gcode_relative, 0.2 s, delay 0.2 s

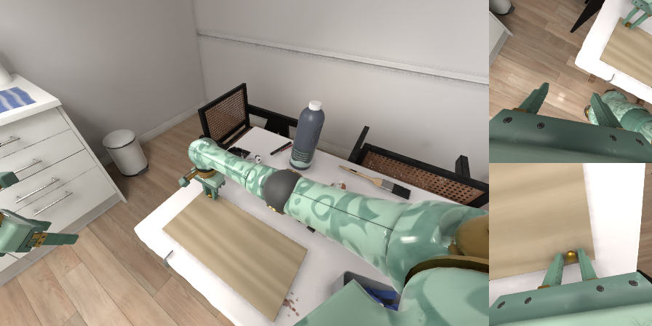R 601 -147 770, 0 1 -100, 90 45 1, 28. L 538 234 939, 28 -31 -91, -76 -65 -1, 80. Base. Head -29 44. Camera 142 -39 1365, 63 -35 -69, -48 -88 0

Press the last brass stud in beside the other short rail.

T1 G91 G1 X0.0 Y0.0 Z0.0 A0.0 B0.0 C0.0 S0.0
